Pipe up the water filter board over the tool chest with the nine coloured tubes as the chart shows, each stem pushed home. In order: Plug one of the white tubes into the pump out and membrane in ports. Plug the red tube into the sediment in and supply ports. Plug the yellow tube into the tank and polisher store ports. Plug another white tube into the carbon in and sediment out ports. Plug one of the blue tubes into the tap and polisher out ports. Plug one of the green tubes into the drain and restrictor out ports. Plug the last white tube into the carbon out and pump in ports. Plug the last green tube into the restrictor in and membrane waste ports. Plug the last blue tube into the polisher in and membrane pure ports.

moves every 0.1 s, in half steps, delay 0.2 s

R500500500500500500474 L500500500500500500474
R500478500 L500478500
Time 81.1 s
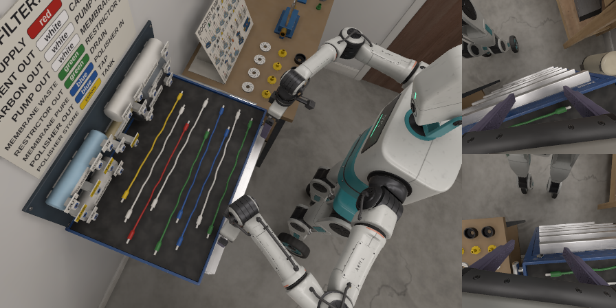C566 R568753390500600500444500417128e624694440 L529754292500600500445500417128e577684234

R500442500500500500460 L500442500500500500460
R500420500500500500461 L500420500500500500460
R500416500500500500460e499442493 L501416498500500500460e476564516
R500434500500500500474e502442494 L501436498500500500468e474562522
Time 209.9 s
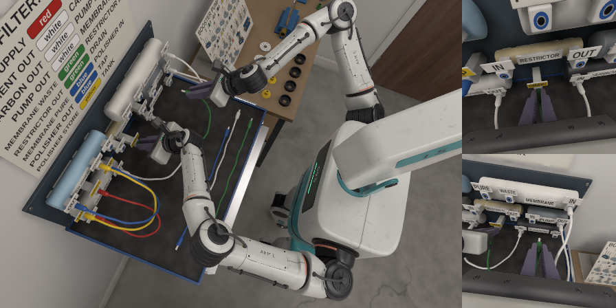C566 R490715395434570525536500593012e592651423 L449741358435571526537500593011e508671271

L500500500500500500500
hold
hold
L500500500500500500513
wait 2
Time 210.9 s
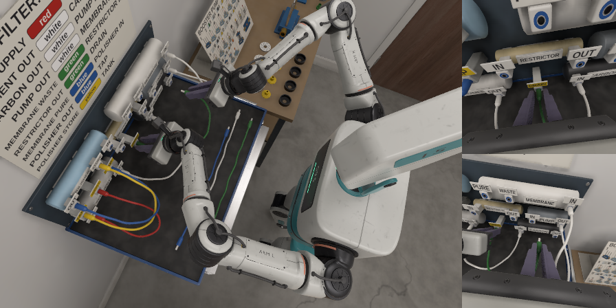C566 R489715395434570525536500593012e592651423 L449741358434571525536500593024e508671271

L572444474e513444469
L580448469e514448467
R500500500 L583456463498494499500
L583466457498486499500
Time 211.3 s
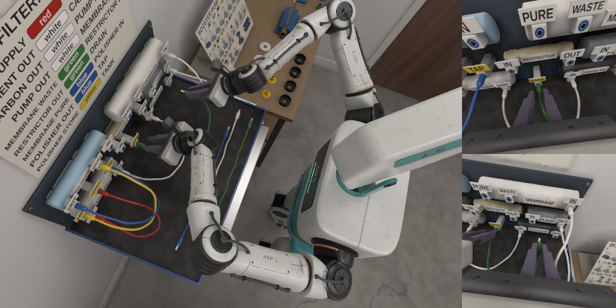C566 R489715395434570525536500593012e592651423 L459732354434570526536500593024e509663265

L567486454501474498500
R499500493 L550506454501466498500
R488498456501500498500 L537518457498464499500
R477496421 L530522458498462499500e512494540
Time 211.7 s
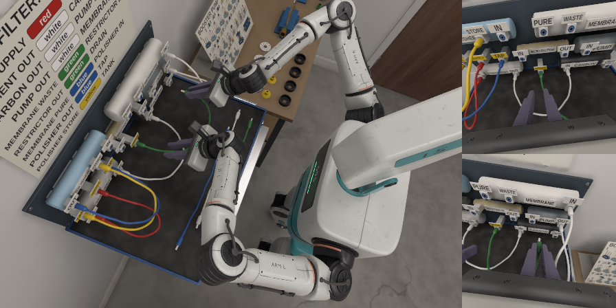C566 R490715395434570525536500593012e592651423 L476725345432570519526499597024e513654262

R462502410e436484436 L529524456498462499500
R448512422e434496435 L529522456498464499503
R434520451499498502500e439512449 L530522458500464500500
R428528481 L530522460500462500500
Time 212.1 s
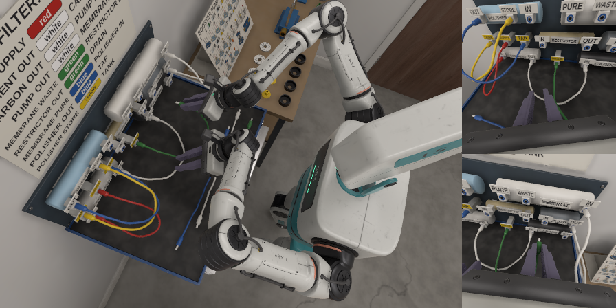C566 R484715381435571526537499593012e581648413 L483729336429571499498500600024e515653269

R434526503 L531522461498464499500
R447518513 L532522459498464499500
R472508510 L530522458500464500500
R491502505 L530520458500464500500
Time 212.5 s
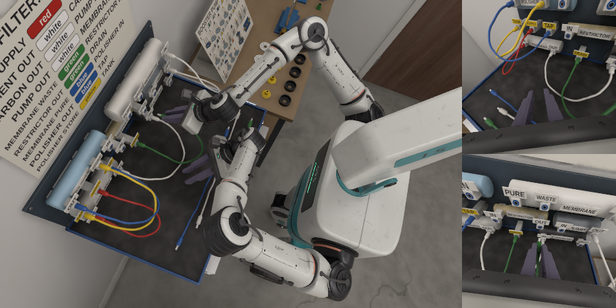C566 R470720374435571526536500593012e569652404 L490734326432571479471500596027e515655275

L532520459500464500500e505506519
L532522459500462500500e514492523
L531520461500462500500e510496517
L531520461501464498500e499510508
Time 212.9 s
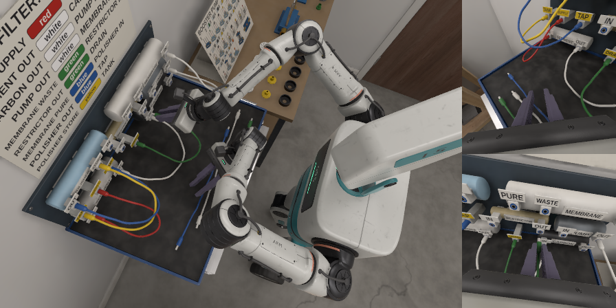C566 R466721375434571525536500593012e568654403 L497739317441571461445500584027e516658280

L532522459499464497500e492516503
L529520462498466499500
L518512477500480500500
hold
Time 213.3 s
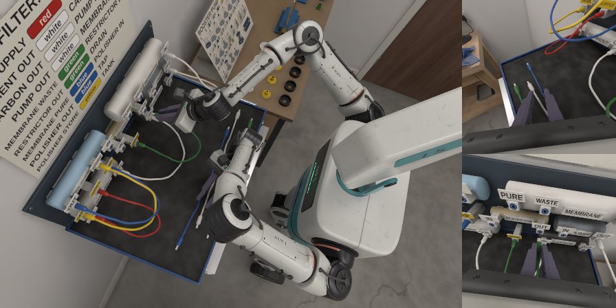C566 R466721376434571525536500593012e568654404 L504744308454571446424500565027e516659282

hold
hold
hold
hold
R485498505
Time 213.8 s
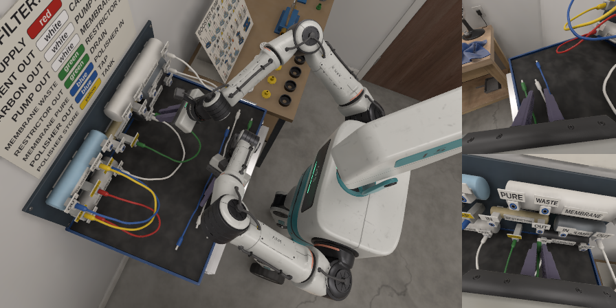C566 R466721376434571525536500593012e568654404 L507745305459571442418500558027e515660282

R473498508
R475498509
R482498508
R487500505
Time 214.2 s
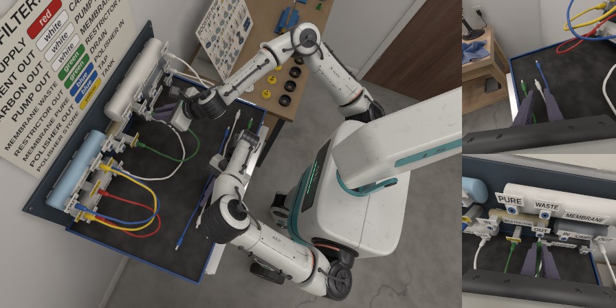C566 R462721377434571525536500593012e566655403 L507745305459571442418500558027e515660282

R490500504
hold
hold
R483498510501500503500
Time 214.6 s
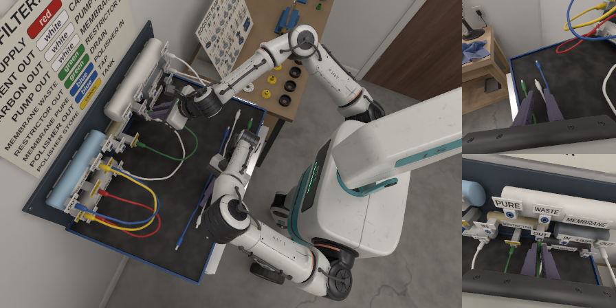C566 R460721378434571525536500593012e565657402 L507745305459571442418500558027e515660282

R471498518502500505500
R461496525503500508500
R449494533504500510500e490510492
R450494536504502510500
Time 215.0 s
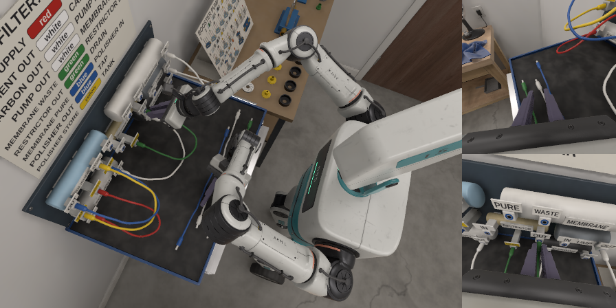C566 R458721378434571525535500594012e564658402 L507745305459571443418500558027e515660282

hold
R470496524503504508500
R486498512503504503500
R493500506
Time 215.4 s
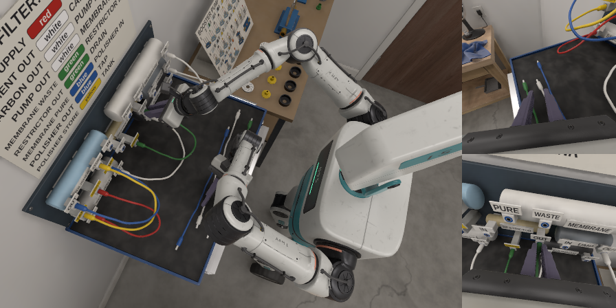C566 R457721378434571524534500594012e563659401 L508745305459571443418499558027e516660282

R498500504501502503500
hold
R498500504
hold
hold
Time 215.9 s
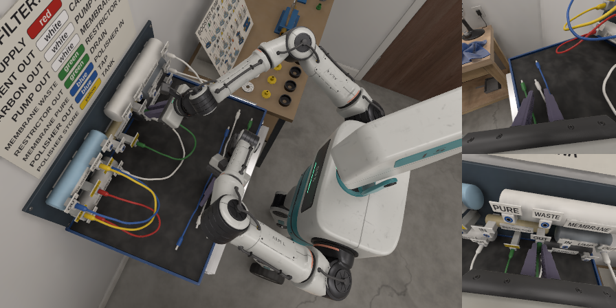C566 R457721378434571525535500593012e564658401 L507745305459571442418500558027e515660282

R498500504500502500512
hold
hold
hold
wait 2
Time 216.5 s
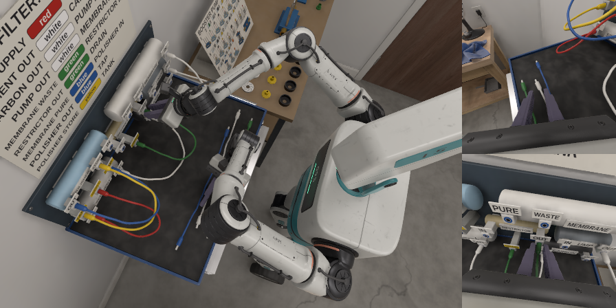C566 R457721379434571525536500593024e564658401 L507745305459571442418500558027e515660282

R514488493
R539466484
R561448478
R572446472e545450512
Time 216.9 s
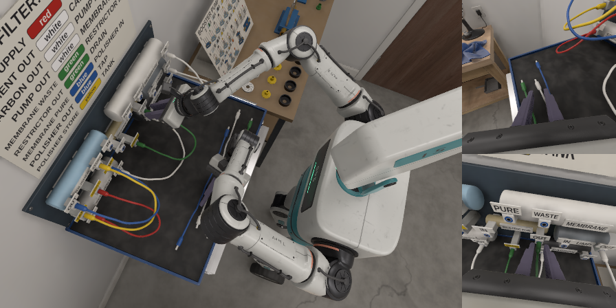C566 R459719378434571526536500593024e564657401 L507745305459571442418500558027e515660282

R580450475500502500500e548448509
R586454486501506498500
R583464513501516498500 L500500500
R569480548501528498500
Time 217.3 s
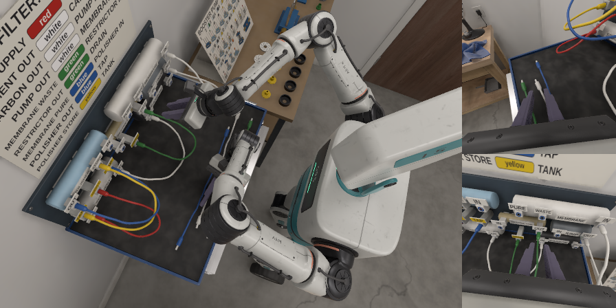C566 R476707373434570526537500593024e574647404 L507745305459571442418500558027e515660282

R560498568499534497500
R561512573498536499500e530488517
R568526561500534500500e524490510
R576542542501532498500e516496509
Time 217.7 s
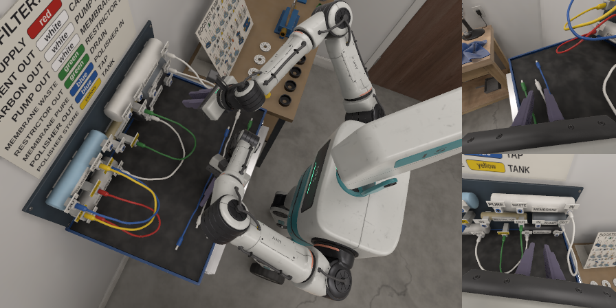C566 R491704383441571539556500583024e583642408 L507745305459571442418500558027e515660282

R582554528501528498500e508500506
R581558519501526498500e503500503
R582560512501524498500e496502500
R582562511501524498500e492504499
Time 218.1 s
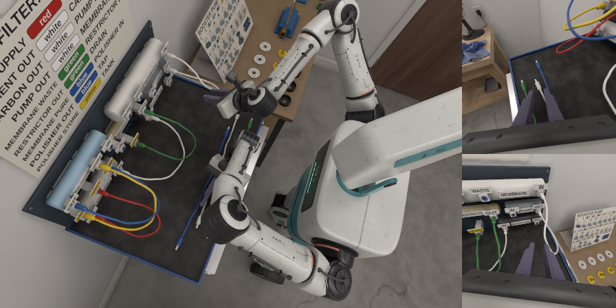C566 R508714392451571551573500568024e587641411 L507745305459571442418500558027e515660282

R582560511500524500500e488508497
R583560513500524500500e484510498
R583560513499524497500e480512496
R582562511499524497500
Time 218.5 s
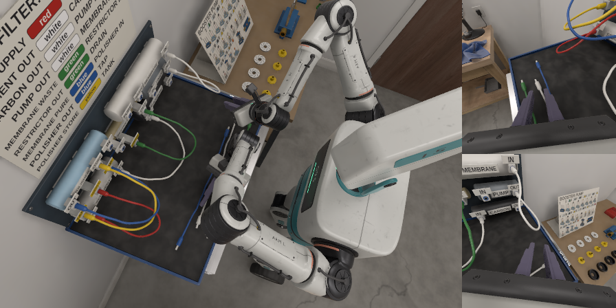C566 R527727395461570560584501554024e586642411 L507745305459571442418500558027e515660282

R562546506500518500500
R529520503500510500500
hold
R500500500
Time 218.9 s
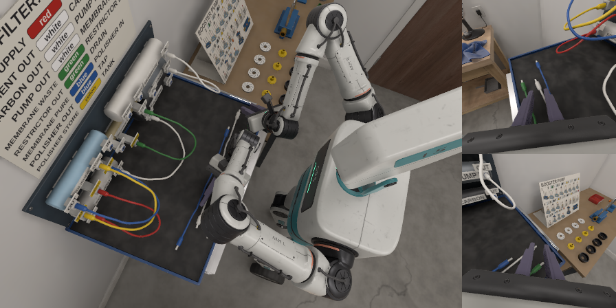C566 R542738397470570565591501541024e581645410 L507745305459571442418500558027e515660282

hold
L494502489500492500497
L484508472500480500500
L477512462500474500500
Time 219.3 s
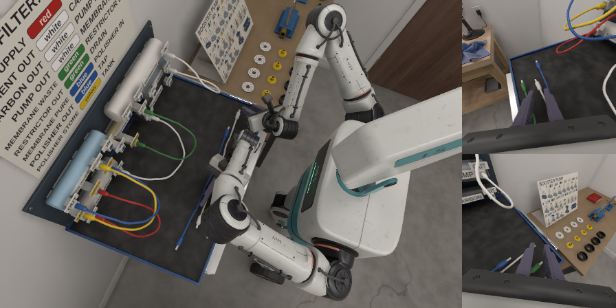C566 R542738397471571565591500540024e581645410 L507745305460571442418500557027e515660282

L474512459500472500497
L481512468500478500500
L493514486500490500500
L499512497
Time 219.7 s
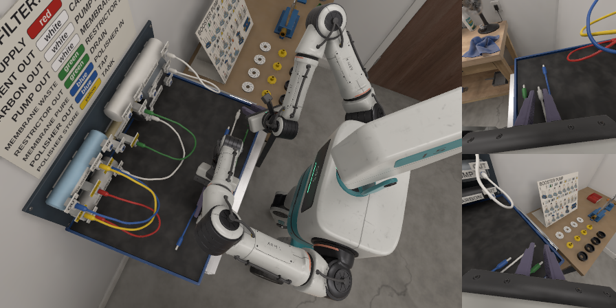C566 R542738397471571565591500540024e581645410 L502748297472571435408500540021e512663276

L502508501
hold
L504500500
L503506499
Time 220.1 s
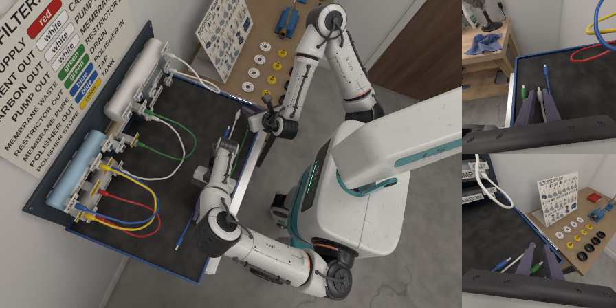C566 R542738397471571565591500540024e581645410 L501750296473571435407500538021e511664275

L500518500e501506509
L500522500
hold
hold
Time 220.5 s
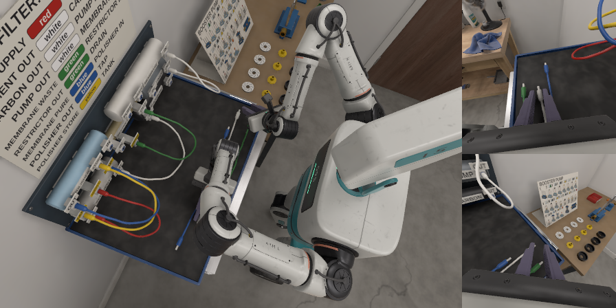C566 R542738397471571565591500540024e581645410 L502753296473571435408500538021e511665276

L498504499500500500479
hold
hold
hold
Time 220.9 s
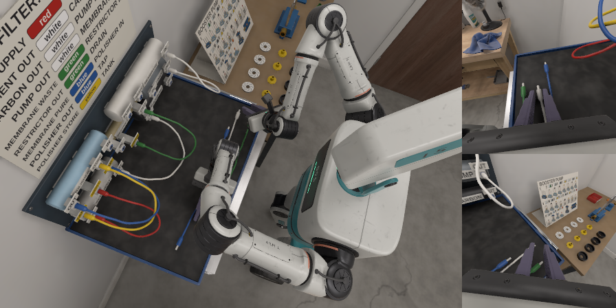C566 R542738397471571565591500540024e581645410 L502753296473570434408500538021e511666277

hold
hold
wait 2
L497486501501510498500
L495472502501520498500
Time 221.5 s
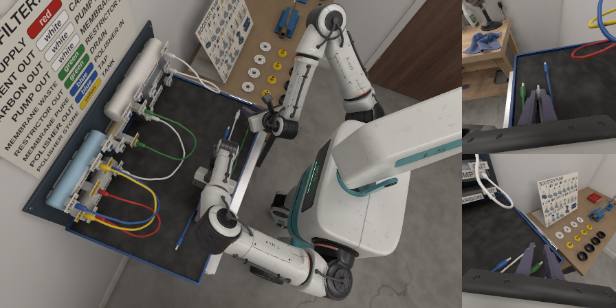C566 R542738397471571565591500540024e581645410 L502753296473570434408500538012e511666277

R500500500 L494474504500528500500
L494486508499534502500
L492494508500536500500
L491494507500536500500
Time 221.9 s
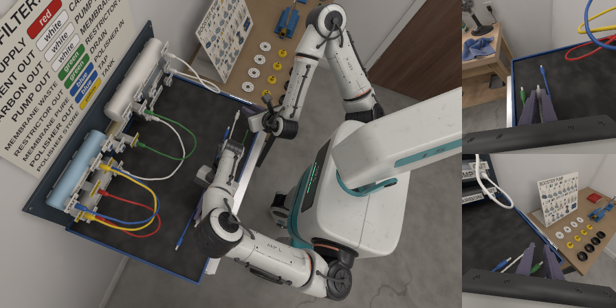C566 R542738397471571565591500540024e581645410 L501749296465571439414500550012e512662275

L492494508500536500500e506478485
R499502493 L494494508500536500500e506478485
R492514466500496500500 L492494508500536500500e504482480
R485526437500492500500 L493496506500536500500
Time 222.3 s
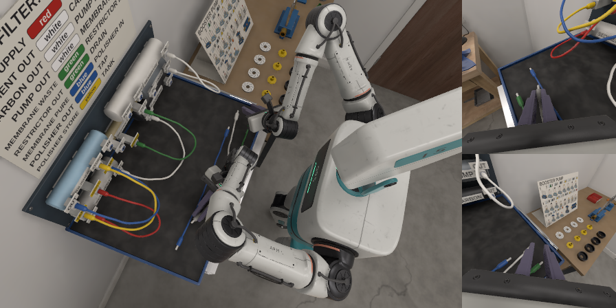C566 R542738397471571565591500540024e581645410 L499747298449571451431500572012e513658272

R482532423500492500500 L493496506501536498500
R484530428500492500500 L492494508500536500500
R490518457 L494494508500536500500
R497506486 L496496509500534500500
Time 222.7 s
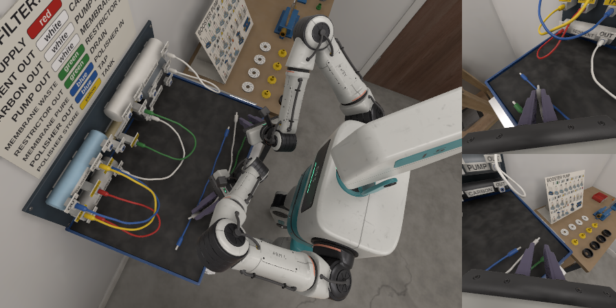C566 R539743385469570564590500544024e570648400 L498746300437571468454500589012e514654267

L498496506500520500500
hold
hold
hold
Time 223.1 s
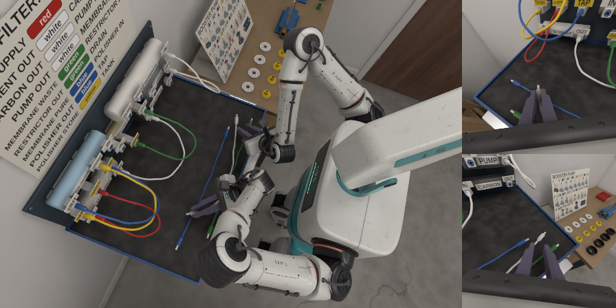C566 R538746380467570563589500546024e565650395 L497745301431571483476500597012e514652261

hold
R495502513500514500500
R490504524500530500500
R488506528500536500500
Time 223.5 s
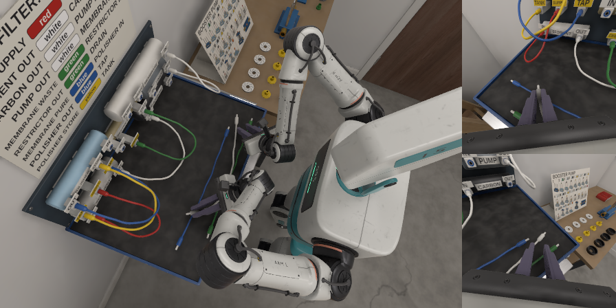C566 R538746380468571563589500545024e566650395 L497745301431571483476500597012e514652261

R489506526500536500500
R489506526500536500500e492512499
R489506526500536500500e492512499
R489506526500536500500e490516502
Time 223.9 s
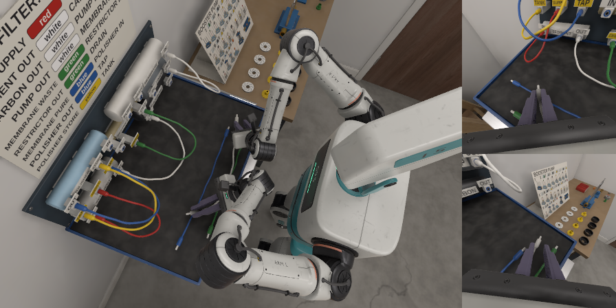C566 R535747386487571569598500519024e564653396 L497745301431571483475500597012e514652261

R490508524500532500500e490518502
R494524515500518500500
R498536504500506500500
R500524500
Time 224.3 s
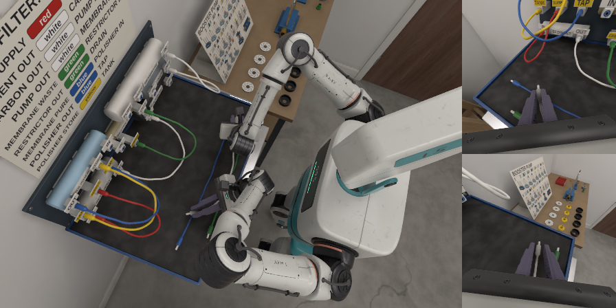C566 R533749391505571570600500494024e562657396 L497745301431571483475500597012e514652261

R498508499
hold
hold
R500502500500498500476
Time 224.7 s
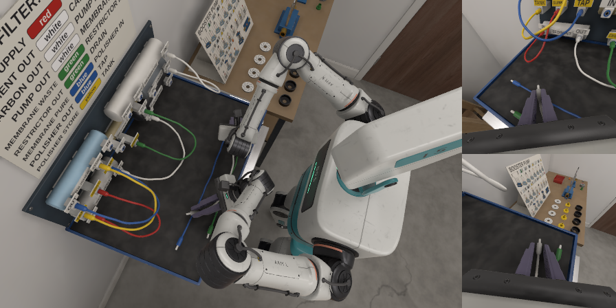C566 R533753392506571571600500492024e560660396 L497745301431571483475500597012e514652261

hold
hold
hold
hold
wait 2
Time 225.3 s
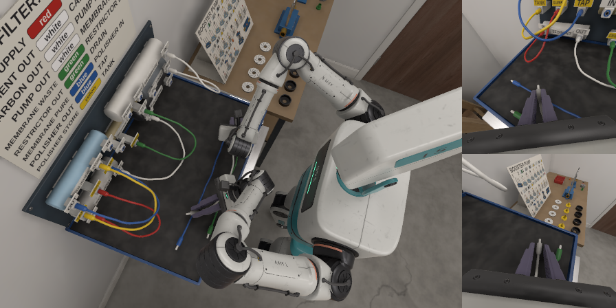C566 R533753392505570571600500493024e560660396 L497745301431571483475500597012e514652261

hold
hold
hold
R491474501498488499500 L494494508500510500500
R481448499498474499500 L489486521500520500500
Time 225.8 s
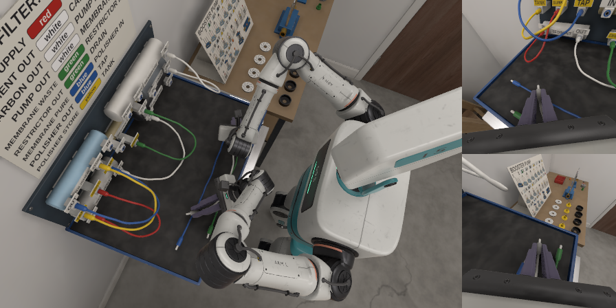C566 R533753391505570571600500493012e560660395 L497745301432571483475500597012e514652261

R478448502500466500500 L489478532500522500500
R479468509502462501500 L487476542500522500500
R481488514500462500500e530476521 L484476550500518500500
R484500517500462500500 L483474556502516501500
